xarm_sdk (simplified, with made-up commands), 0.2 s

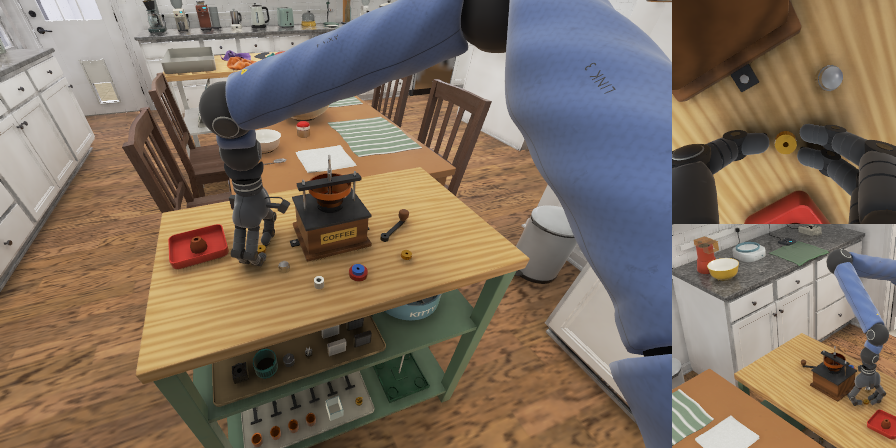R 707 154 4, 0 0 -100, -96 27 0, 34, tips 0 -29 158, 15 27 160, -15 27 160. Base. Head -3 38. Camera 143 -6 525, 79 -3 -62, -4 -100 0
arm.set_servo_cartesian([707.5, 154.5, 4.0, 179.9, -0.1, -105.4])
arm.set_gripper_position(187)
arm.move_thumb(0.0, -28.7, 158.3)
arm.move_index(15.2, 27.4, 160.0)
arm.move_middle(-15.2, 27.4, 160.0)
base.move(0.0, 0.0, 0.0)
head.move(-2.5, 37.8)

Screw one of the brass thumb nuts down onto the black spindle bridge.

arm.set_servo_cartesian([707.5, 154.4, 4.3, 179.9, -0.1, -105.4])
arm.set_gripper_position(91)
arm.move_thumb(0.0, -17.7, 158.3)
arm.move_index(15.2, 17.4, 160.0)
arm.move_middle(-15.2, 17.4, 160.1)
base.move(0.0, 0.1, 0.0)
head.move(-2.4, 37.9)
